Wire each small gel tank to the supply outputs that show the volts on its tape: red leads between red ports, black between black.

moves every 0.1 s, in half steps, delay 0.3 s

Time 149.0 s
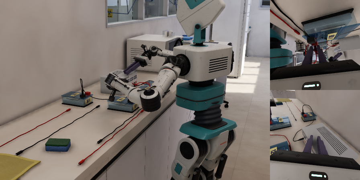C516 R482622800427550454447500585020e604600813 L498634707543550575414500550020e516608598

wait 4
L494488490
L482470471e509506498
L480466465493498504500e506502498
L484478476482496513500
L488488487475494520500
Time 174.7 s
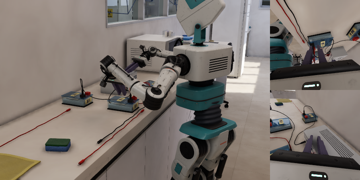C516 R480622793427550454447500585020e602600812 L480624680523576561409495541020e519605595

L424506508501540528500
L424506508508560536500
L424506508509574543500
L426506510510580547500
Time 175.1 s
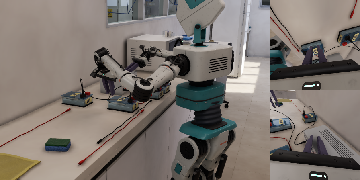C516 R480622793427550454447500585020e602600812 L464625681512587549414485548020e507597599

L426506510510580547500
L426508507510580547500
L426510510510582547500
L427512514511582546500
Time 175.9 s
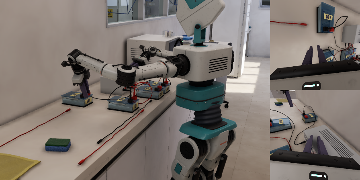C516 R480622793427550454447500585020e602600812 L431628685512587549531450581020e487584614

L435530520510582547500e462474571
L441528520511582549500e469484570
L449526518510578547500
L462520515508564539500
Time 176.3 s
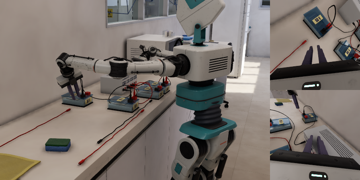C516 R479622793427550454447500585020e602600812 L415634689512587549585466540020e478579626

L474514510507548529500
L486508505505528517500
L493504501501512507500
L497500500500504503500
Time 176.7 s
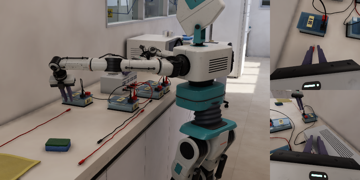C516 R479622793427550454447500585020e602600812 L406639693511587549599494488020e472577642

L499500501
hold
hold
hold
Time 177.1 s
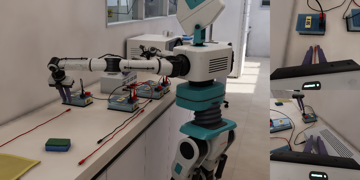C516 R480622793427550454447500585020e602600812 L404640693511587549598500478020e471578646

L500518500
L499536499
L499546499
L500546500
L500540500
L499532501
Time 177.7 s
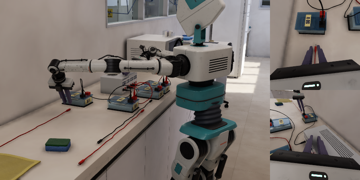C516 R480622793427550454447500585020e602600812 L404644693511587549598500478020e470580646

L497520500
L500508500
hold
L500502500500500500480
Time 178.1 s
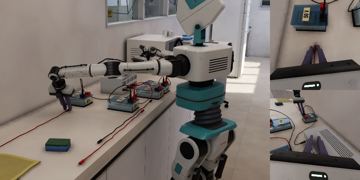C516 R480622793427550454447500585020e602600812 L404652693511587549598500479020e470584648

hold
hold
hold
hold
hold
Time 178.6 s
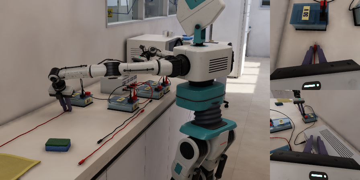C516 R480622793427550454447500585020e602600812 L404653693511587549598500478020e470584648

hold
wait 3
L514488498500494500500
L531474496501488499500
L549458494504482496500
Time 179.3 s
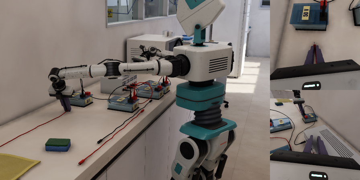C516 R480622793427550454447500585020e602600812 L404653693511587549598500478010e470584648

L561450497505478493500
L573448510505474493500
L582450523503470492500
L581460543505468490500
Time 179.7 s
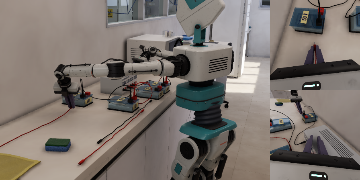C516 R480622793427550454447500585020e602600812 L412647692507586551599499490010e475581633

L577476560505470490500
L572490572505470490500
L567496579505470490500
L560496583503472492500
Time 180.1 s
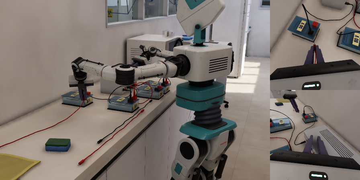C516 R480622793427550454447500585020e602600812 L428637699498584554599494513010e486584615

L557498586503472492500
L554500588503470492500
L551500588505470493500
L548500588505470493500e465476555
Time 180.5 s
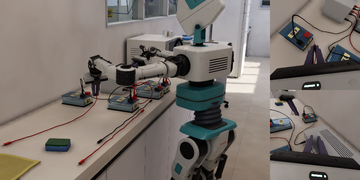C516 R480622793427550454447500585020e602600812 L442636716490583554593488534010e487584614

L548500588506470492500e462468568
L548500588505470493500
L551502585505470493500
L562498573503468492500
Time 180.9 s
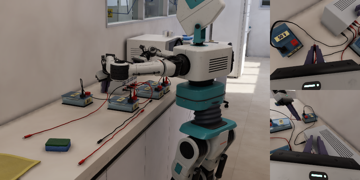C516 R479622793427550454447500585020e602600812 L454636736482582554582483554010e480581623

L574494560505468490500
L585492548506468492500e485470588
R499500499 L588492539505468493500
R495496488 L576492547503470492500
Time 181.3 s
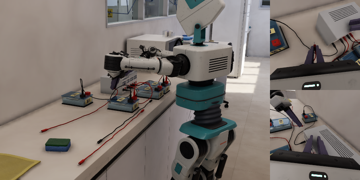C516 R479622793427550454447500585020e602600812 L467636753474582551567477571010e472575643

R489490475 L560496562503472492500
R485494465 L539498559503476495500
R485500465 L524498545503484495500
R492500475 L513500526503492497500
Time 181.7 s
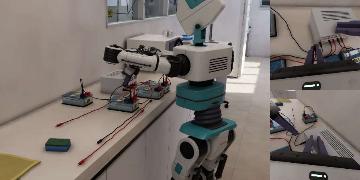C516 R479622791427550454447500585020e602600812 L484634764467582546547472583010e470569664

R496500490 L504500510501496499500
L501500504
hold
hold
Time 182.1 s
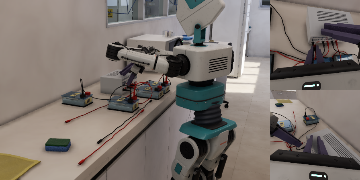C516 R476621785427550454447500585020e600599811 L489634772464582544537469588010e471567681

hold
L501506504
L502514509e503498513
L503520513
L506524516
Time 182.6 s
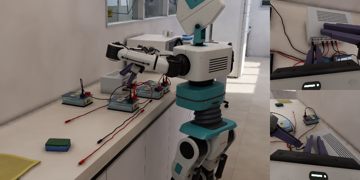C516 R476621785427550454447500585020e600599811 L489634773464582544537469588010e472568681

L507530520
L507530523
L507530520
L505526517
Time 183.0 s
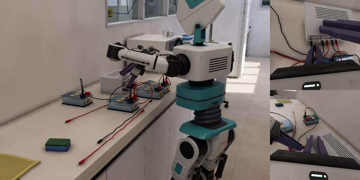C516 R476621785427550454447500585020e600599811 L490639776464583544537469588010e472569685

L498518513
R500502500 L492508509
R500514500 L490502506
R501526499 L488500505
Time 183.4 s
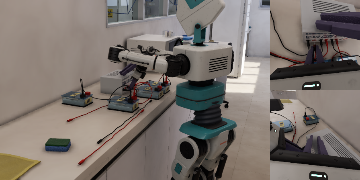C516 R476621785427550454447500585020e600599811 L491645780464583544537469588010e473572690

R501530499 L488500505
R501534499 L487500506
R501538501 L478498509501498501500
L471498512501498504500
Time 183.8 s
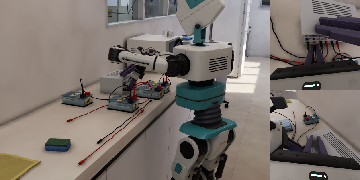C516 R476623785426549454447500585020e600601811 L489646781465583544537469588010e473573690

L467496514502498506500e500494497
L467496514e500492497
L469496514
L471498512
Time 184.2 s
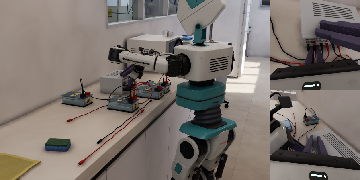C516 R476623785425547454447500585020e601602810 L486646782464583543537470588010e473574690

L478498511
R498534504 L485500508504498504500
R500516503 L491500505503498503500
R500498503 L496500504501498501500
